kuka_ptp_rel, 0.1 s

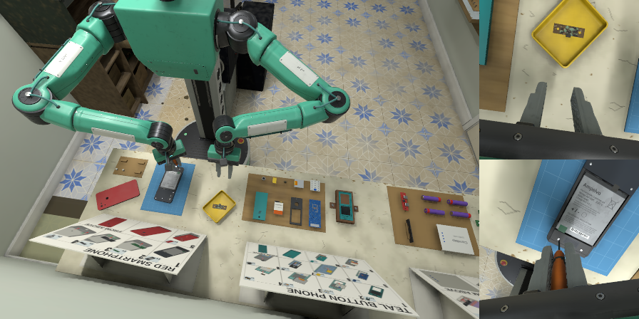R joints 87 14 -106 107 -98 75 61, 457 33 883, -1 1 -100, 55 -83 -1, 15. L joints 62 59 -77 130 -126 84 70, 488 241 918, 34 0 -94, -1 -100 0, 31. Torso joints 658. Base. Camera 868 372 1751, -47 -9 -88, -15 99 -2

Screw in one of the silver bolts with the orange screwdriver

R: PTP_REL {A1 0.84, A2 0.14, A3 0.23, A4 0.55, A5 0.73, A6 0.22, A7 0.18}
R: GRIP(0.0)
L: PTP_REL {A1 0.28, A2 0.09, A3 0.19, A4 0.34, A5 0.32, A6 0.34, A7 0.11}
SET_torso({t1 -2.8})
